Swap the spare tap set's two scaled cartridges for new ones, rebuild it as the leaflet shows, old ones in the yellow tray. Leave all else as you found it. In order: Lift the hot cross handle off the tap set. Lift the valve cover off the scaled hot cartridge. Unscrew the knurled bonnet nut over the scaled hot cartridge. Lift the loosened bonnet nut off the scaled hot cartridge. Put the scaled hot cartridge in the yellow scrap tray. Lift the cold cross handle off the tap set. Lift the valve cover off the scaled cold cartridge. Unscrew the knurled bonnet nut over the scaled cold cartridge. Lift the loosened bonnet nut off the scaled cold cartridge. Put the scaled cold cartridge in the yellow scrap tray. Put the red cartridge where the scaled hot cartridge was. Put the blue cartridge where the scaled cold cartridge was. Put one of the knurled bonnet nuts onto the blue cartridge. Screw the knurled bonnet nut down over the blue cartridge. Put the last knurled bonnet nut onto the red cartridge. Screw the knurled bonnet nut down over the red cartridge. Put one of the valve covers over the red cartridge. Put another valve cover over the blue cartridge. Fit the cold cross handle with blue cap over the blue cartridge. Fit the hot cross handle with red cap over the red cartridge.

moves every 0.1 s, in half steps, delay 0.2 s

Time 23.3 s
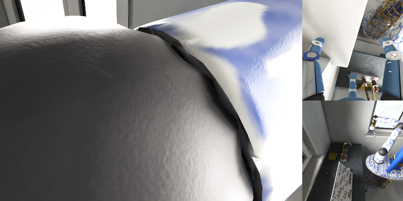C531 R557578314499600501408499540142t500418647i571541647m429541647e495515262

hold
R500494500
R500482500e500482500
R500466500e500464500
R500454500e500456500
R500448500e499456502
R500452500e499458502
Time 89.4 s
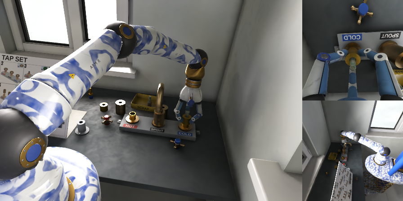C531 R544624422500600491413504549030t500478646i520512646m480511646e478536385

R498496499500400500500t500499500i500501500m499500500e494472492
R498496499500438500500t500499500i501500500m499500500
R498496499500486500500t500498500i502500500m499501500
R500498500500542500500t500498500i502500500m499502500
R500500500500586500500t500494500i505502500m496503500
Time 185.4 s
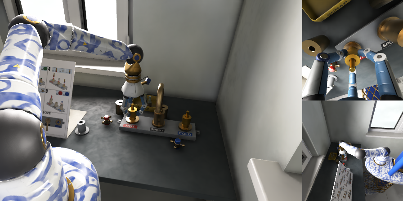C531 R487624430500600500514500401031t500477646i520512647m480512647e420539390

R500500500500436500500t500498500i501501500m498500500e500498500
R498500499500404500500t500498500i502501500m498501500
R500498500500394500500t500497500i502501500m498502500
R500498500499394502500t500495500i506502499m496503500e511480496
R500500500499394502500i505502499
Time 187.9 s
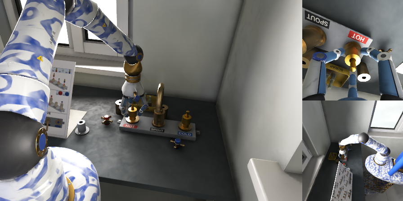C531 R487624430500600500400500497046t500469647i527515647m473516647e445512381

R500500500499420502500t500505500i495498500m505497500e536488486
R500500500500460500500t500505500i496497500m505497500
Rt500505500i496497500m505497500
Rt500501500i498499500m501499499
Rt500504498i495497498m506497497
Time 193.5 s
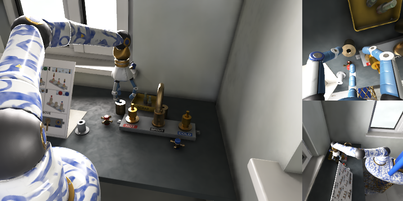C531 R473619450500600500559500419057t500463647i532518646m468518647e421539390

hold
hold
hold
R498510499
R497524500t500503500i498499500m503498500
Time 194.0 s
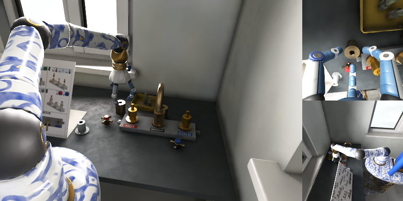C531 R472621450500600500566500425057t500463647i532518646m468518647e421539390

R499534502t500505500i496498500m505497500
R500536500t500505500i496498500e499526507
R500530500t500505500i496498500m505497500
R500522500t500505500i496498500m505497500
R501510498t500505500i496498500m505497500
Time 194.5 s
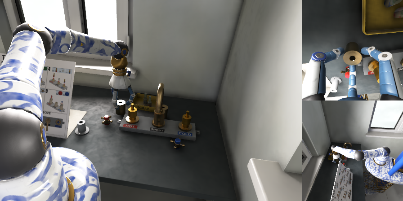C531 R471629451500600500566499425047t500469647i528516646m473515647e420544391

Rt500500499i496498500m501500500
R500500500t500504499i496498499m505497498
Rt500511496i488493495m513492494
Rt500517494i481489491m520488490
Rt500517493i480488490m521487489
R500496500500498500500
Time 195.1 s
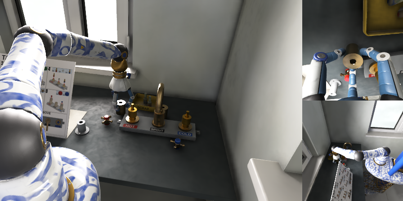C531 R471630451500600500566500425040t500472646i525515646m476514646e421545391

R500482500500488500500m520488490
R503464497500476500500
R506442490500472500500
R513422479500472500500
R523414467500472500500e500444482
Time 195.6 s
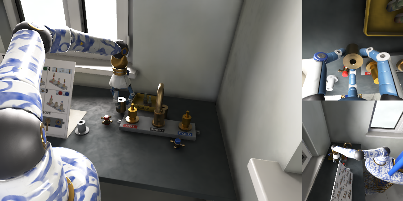C531 R472623450500600500576500435040t500472646i525514646m476514646e420539390

R533412457500472500500e500444479
R539422449499472502500
R542436443499470502500
R540458445497472500500
R535480451498472499500
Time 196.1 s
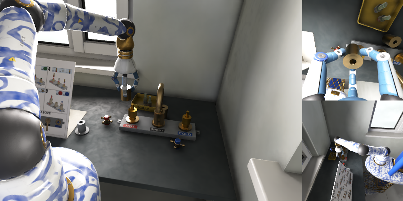C531 R481602437500600501591501459040t500472646i525514646m476514646e422523384

R525506469498472499500
R513520482497474500500
R507516492500484500500
R501504498500494500500
hold
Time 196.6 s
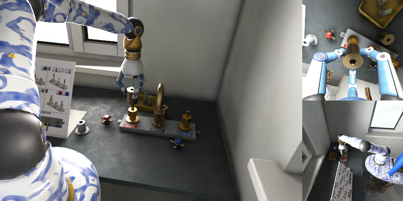C531 R487602430500600500598500481040t500472646i525514646m476514646e424519382

hold
R502514501e496514507
R502530501
R502538501
R500542500
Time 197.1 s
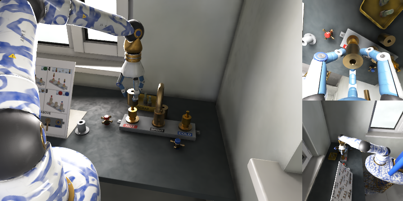C531 R487606430500600500598500481040t500472646i525514646m476514646e424521383

R500544500
R501544498
R501542498
R498542499
R498534499e498522509
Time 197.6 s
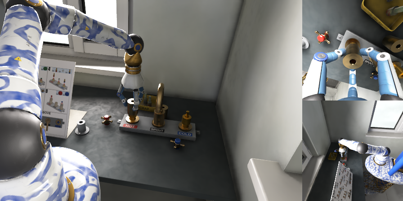C531 R487619430500600500598500481040t500472646i525514646m476514646e425526386

R500524500
R500512500
hold
hold
Rt500508497i490494496m510493496
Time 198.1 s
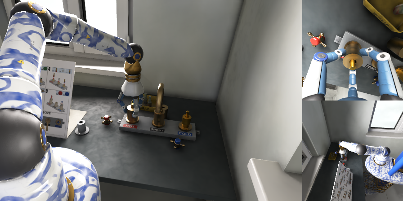C531 R487623430500600500598500481040t500472646i525514646m476514646e425530388

R500500500500498500500t500499500i499500500m501500500
Ri501500500m499500500
R500500500500498500500t500499500i501501500m499501500
Rt500498500i502501500m499501500
R500498500t500498500i502501500m498501500
R500484500t500494500i505503500m494503500
R500468500i504502500
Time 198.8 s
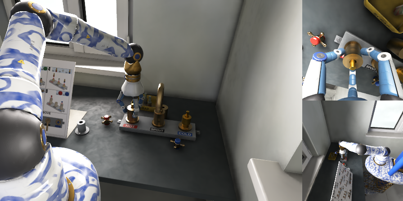C531 R487623430500600500599500483045t500469646i527516646m474515647e425529388

R502458501500492500500
R502456507500484500500
R506464527500482500500
R514476544500484500500
R532490560500484500500e547530525
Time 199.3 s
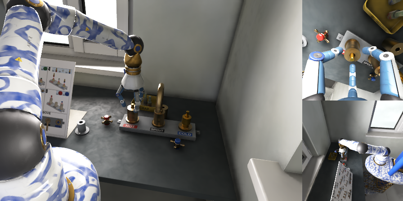C531 R487614431500600500600500491056t500464646i531518646m468518647e426525386

R551498566499482502500e569544531
R569506558502482501500e587544528
R582512543502482501500e592546519
R588516521503482500500
R588520503503482500500
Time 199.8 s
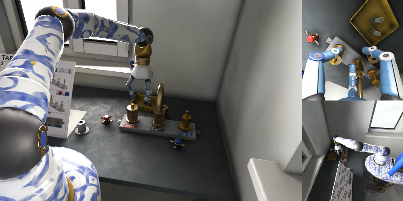C531 R500612447500600499600500507056t500464646i531518646m468518647e446535392

R573520487503482500500
R557524481502482501500
R536522483500482500500
R519520487501484498500
R507512492501490498500
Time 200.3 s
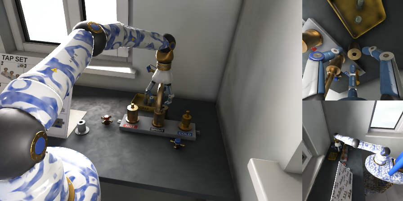C531 R520618446500600500597500524056t500464646i531518646m468518647e461541392

R501504498
R500500500500500500500
hold
hold
R500500500
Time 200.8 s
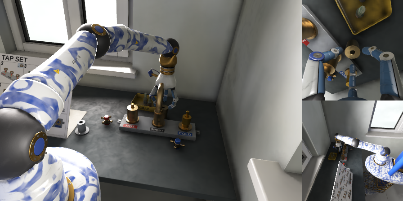C531 R521620445500600500595500530056t500464646i531518646m468518647e461541392

R500506500
R500518500
R500528500t500504500i497498500m504498500
R500536500
R500534500t500504500i497498500m504498500e500524506
R500526500t500504500i497498500m504498500
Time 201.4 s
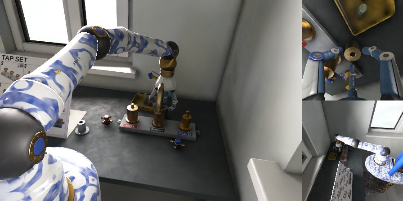C531 R521626445500600500595500530051t500467646i529517646m471517647e462544393

R499516502t500504500i497498500m504498500
Rt500504500i497498500m504498500
Rt500499500i497498500m504498500
Rt500502499m503498499
Rt500509497i490494496m511494495
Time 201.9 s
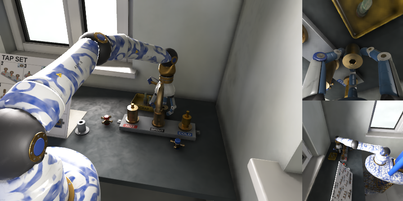C531 R521630445500600500595500530043t500470647i526515646m475515647e461547394

Rt500516495i483490493m518490492
Rt500517494i480489491m520489491
R501490498
R503474500m519488491
R514452496
R530432489
R547424480
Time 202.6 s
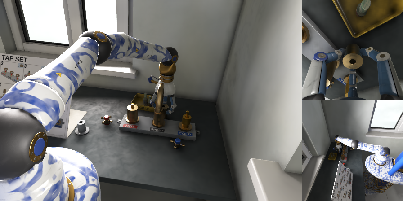C531 R522626445500600500595500530040t500473646i525514646m476514646e462544393

R557422468
R562428453
R563436441e530470481
R554448436
R541464435
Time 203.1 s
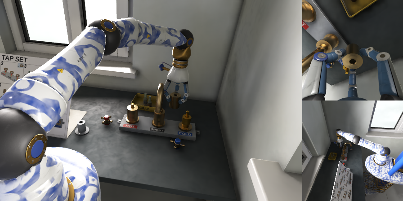C531 R536606436500600500595500530040t500473646i525514646m476514646e471535388

R527484442
R514502459
R503510479
R499506492
hold
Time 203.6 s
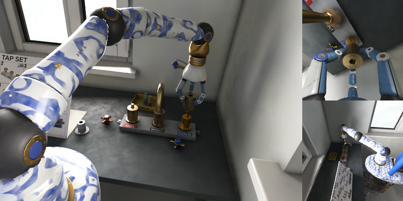C531 R544601422500600501595500530040t500473646i525514646m476514646e472529385

hold
R502514501
R500530503
R500538503
R499542502
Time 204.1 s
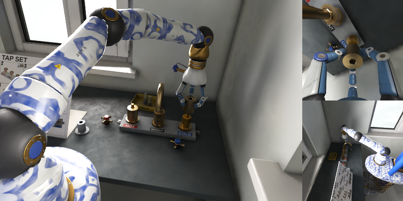C531 R544605421500600500595500530040t500473646i525514646m476514646e472530386

R498544499e499524510
R498544499
R500544500500500500500
R501540498
R501534498
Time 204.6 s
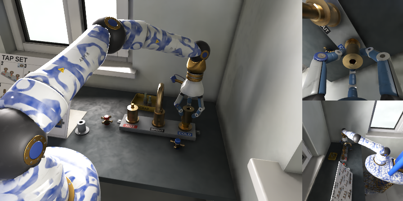C531 R544618422500600500595500530040t500473646i525514646m476514646e473536388

R500526500
R500512500
hold
hold
hold
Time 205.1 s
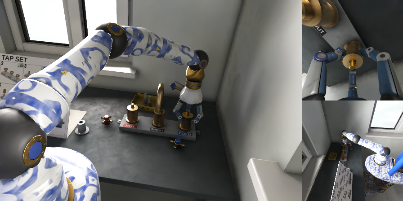C531 R544623421500600500595500530040t500473646i525514646m476514646e473539388

R500502500500498500500t500508497i490495496m510494496
R500500500500496500500t500501500i499500500m501500500
Rt500499500i501500500m499500500
Rt500498500i501500500m499501500
Rt500498500i502501500m499501500
R500498500t500498500i502501500m498501500
R500482500t500494500i505503500m494503500
R500462500m495503500
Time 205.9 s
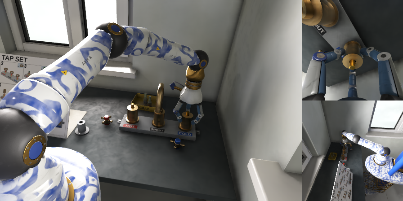C531 R544623421500600500595500532045t500470646i527515646m474515646e473539388

R504448495
R509444487t500503500i497499500m503499500e498478493
R522448463t500510500i492495500m509495500
R526462437t500511500i490494500m510494500
R513484418t500501500i498499500m502499500
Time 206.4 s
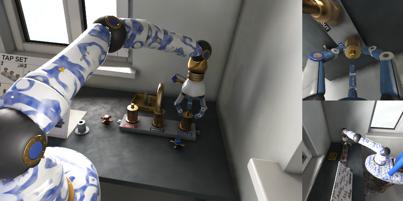C531 R546612419500600500595500532052t500466646i530517646m470517646e473532386

R490508414t500507498i491495497m509495497
R460532428t500503500i497498500m503498500
R440548447t500505499i495497498m506497498e450484509
R437556469t500508497i489494496m511494495
R448554486t500500501i500500501m501500500
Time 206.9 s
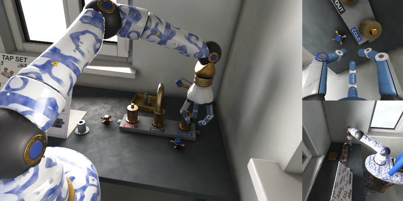C531 R541615398500600501595500532029t500477646i520511645m481511646e466523384

R467544495t500504499i495497499m505497499
R483532498t500496502i506503503m493504503
R493518499m495503502
R497506500i505503502
hold
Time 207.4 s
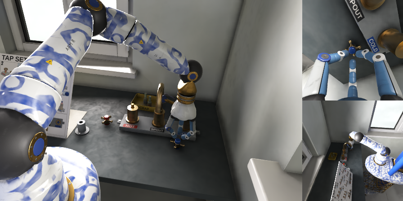C531 R533625396500600500595500532026t500478646i518510646m483510645e462525386

hold
R500512500t500502500i498499500m501499500
R502524501500502500500i497499499
R502526501t500505498i493496497m506496497
R500522500t500499500i501500500m499500500
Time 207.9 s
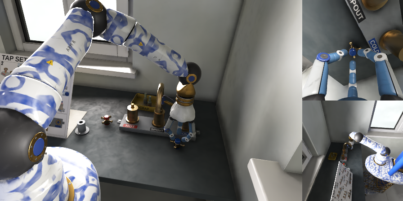C531 R533628396500600500595500531027t500479646i519511646m481511646e463526387

Rt500502499i497498499m503498499
Rt500505499i494496498m506497498
Rt500508497i490494495m510494496
Rt500505498i494497497m506497497
R500500500t500506497i492496496m507496496
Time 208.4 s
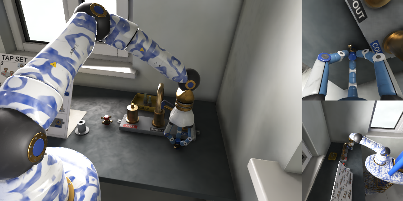C531 R533631396500600500595500531019t500482645i515508645m485508644e463528387

hold
Rm507496497
hold
Rt500505498
hold
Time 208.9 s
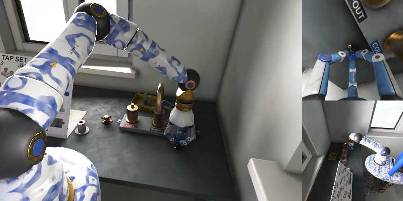C531 R533631396500600500595500531017t500483645i514508644m486508644e463528387

R501492498500496500500
R501478498500492500500e494492498
R510462501500490500500e498490496
R524452503500488500500
R542444507500488500500
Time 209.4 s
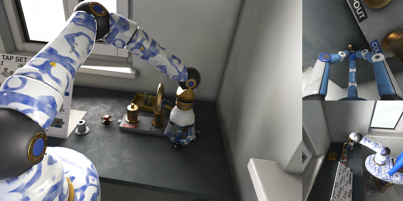C531 R533628396500600500594500535018t500483645i514508644m485508645e463526387

R554436518500488500500
R553432531500488500500
R550434544500488500500
R535440557500488500500
R514450568500490500500e520518502
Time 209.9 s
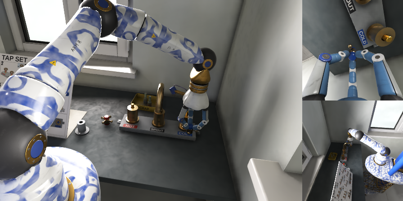C531 R546611401500600500589500546018t500483645i514508644m485508645e471524383

R496464571500490500500
R481482561502488501500
R478496547503488500500
R479508530503488500500
R487512515500490500500
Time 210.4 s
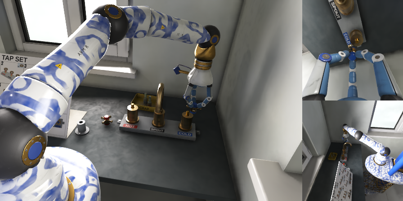C531 R546601419500600500583500556018t500483645i514508644m485508645e474528384

R495506506
Ri494495497
hold
R501500498
hold
